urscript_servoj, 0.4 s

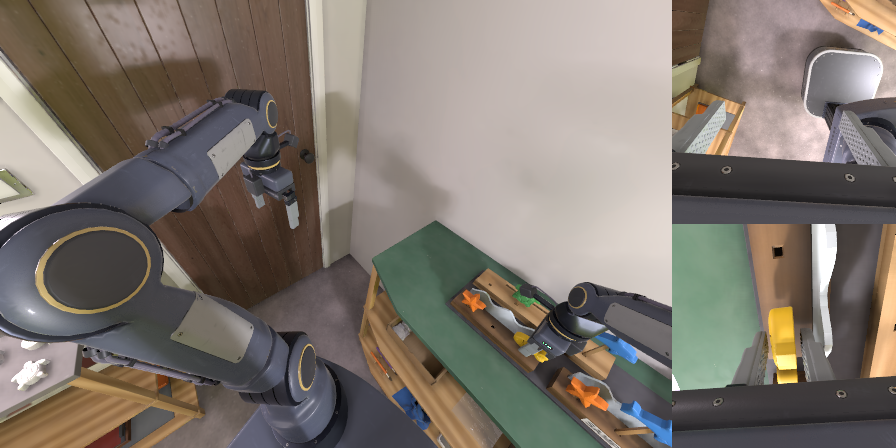R joints -7 34 -8 97 -20 51 -60, 488 -220 70, 0 0 -100, 96 -29 0, 31. L joints 31 -14 7 93 -17 93 -26, 270 411 334, 0 0 -100, 0 -100 0, 110. Torso joints 530. Base. Camera 37 51 687, 57 44 -70, 61 -79 0
servoj([-0.1206, 0.6012, -0.1437, 1.6896, -0.3513, 0.8828, -1.0433]) # right
rq_move(184) # right
servoj([0.5395, -0.2492, 0.1189, 1.6224, -0.2887, 1.6181, -0.4574]) # left
rq_move(0) # left
set_torso([0.530])
set_base([0.000, 0.000, 0.0000])

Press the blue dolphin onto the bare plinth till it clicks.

servoj([-0.1378, 0.5410, -0.1330, 1.6566, -0.3422, 0.9792, -1.0532]) # right
set_base([0.000, 0.000, 0.0005])
